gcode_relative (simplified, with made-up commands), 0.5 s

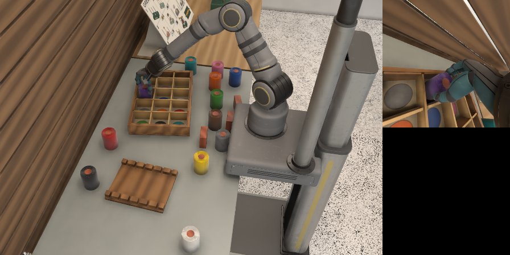R 541 -141 877, 1 -1 -100, 80 -60 1, 45, tips 12 10 105, 18 68 105, 4 67 105. Base. Camera 137 1010 1878, 13 -69 -71, -98 -19 0

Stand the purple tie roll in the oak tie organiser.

G91 G1 X-0.3 Y-0.4 Z-3.8 A0.0 B0.0 C0.0 S31.0
M100 (thumb) 0.5 -1.3 0.5
M100 (index) -0.3 1.3 0.2
